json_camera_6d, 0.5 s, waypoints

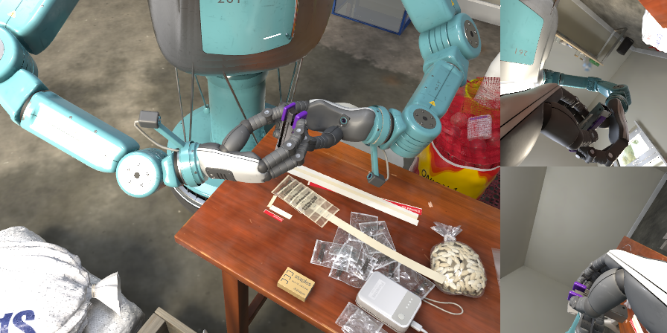R 55 -64 629, 73 -66 15, 65 61 -45, 22, tips 16 28 124, 21 66 125, 4 65 125. L 59 -46 663, -68 31 -67, 69 59 -42, 20, tips 16 -28 124, 22 -63 126, 4 -64 125. Camera 725, 0 -67 -75
{"right": {"position": [0.055, -0.064, 0.629], "rotation": [-0.203, -0.428, -0.881, 0.649, 0.615, -0.448], "gripper": 0.022, "thumb": [0.016, 0.028, 0.124], "index": [0.021, 0.066, 0.125], "middle": [0.004, 0.065, 0.125]}, "left": {"position": [0.059, -0.046, 0.663], "rotation": [-0.257, 0.747, 0.613, 0.691, 0.586, -0.424], "gripper": 0.020, "thumb": [0.016, -0.028, 0.124], "index": [0.022, -0.063, 0.126], "middle": [0.004, -0.064, 0.125]}}

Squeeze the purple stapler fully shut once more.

{"right": {"position": [0.055, -0.063, 0.629], "rotation": [-0.201, -0.432, -0.879, 0.643, 0.619, -0.451], "gripper": 0.003, "thumb": [0.017, 0.053, 0.115], "index": [0.020, 0.049, 0.119], "middle": [0.004, 0.057, 0.121]}, "left": {"position": [0.059, -0.045, 0.662], "rotation": [-0.257, 0.747, 0.613, 0.692, 0.585, -0.423], "gripper": 0.000, "thumb": [0.019, -0.056, 0.113], "index": [0.020, -0.044, 0.118], "middle": [0.004, -0.054, 0.121]}}
